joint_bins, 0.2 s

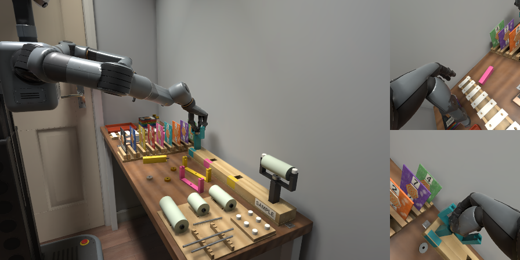R joints 66 57 -79 91 51 -45 49, 697 -176 129, 2 -5 -100, 97 25 1, 0, tips 27 49 117, 24 54 122, 6 59 123, -14 43 56. L joints 62 94 -69 106 -99 44 -152, 560 291 207, 0 0 -100, -99 12 0, 96, tips 17 13 122, 29 -106 123, 6 -107 125, -18 -107 121. Torso joints 691. Base. Camera 200 -1204 476, 41 87 -29, 91 -42 2

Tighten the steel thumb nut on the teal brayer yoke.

127 130 128 131 127 129 129 1 125 128 130 128 126 128 128 128 129 128 128 128 128 130 128 130 128 128 129 255 128 128 128 128 128 128 128 128 128 128 128 128 128 128 128 128
